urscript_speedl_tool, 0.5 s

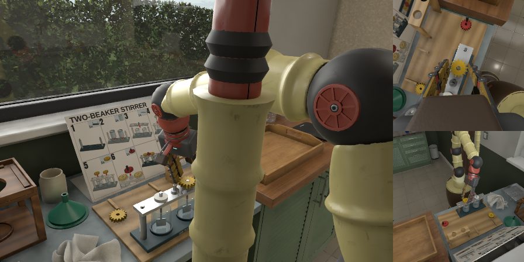R -9 440 729, 16 92 37, 91 1 -42, 52. Base. Camera 601, 1 38 93, 100 -4 0

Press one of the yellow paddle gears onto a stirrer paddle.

speedl(in_tool([0.007, -0.002, -0.018, 0.00, 0.00, 0.00]), a=5)
rq_move(126)
set_base([0.000, 0.000, 0.000])
